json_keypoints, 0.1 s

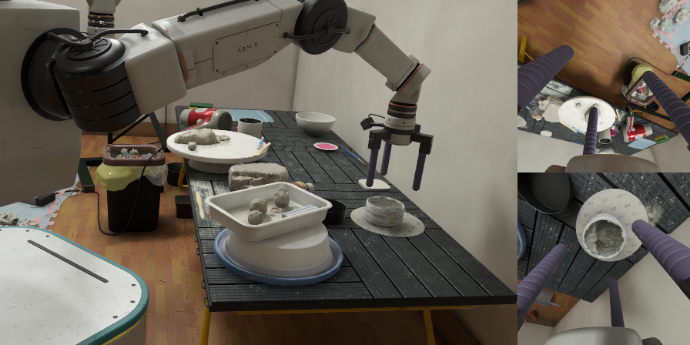R 767 -438 112, 0 0 -100, 82 57 0, 110. L 494 257 231, 0 0 -100, 0 100 0, 116. Camera -447 -851 529, 79 51 -33, 57 -82 9
{"right": {"points": [767.3, -437.8, 232.3, 714.1, -475.6, 112.6, 820.1, -401.1, 112.0]}, "left": {"points": [493.7, 257.0, 351.2, 493.4, 325.0, 231.2, 493.6, 189.0, 231.1]}}

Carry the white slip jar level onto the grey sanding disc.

{"done": true}
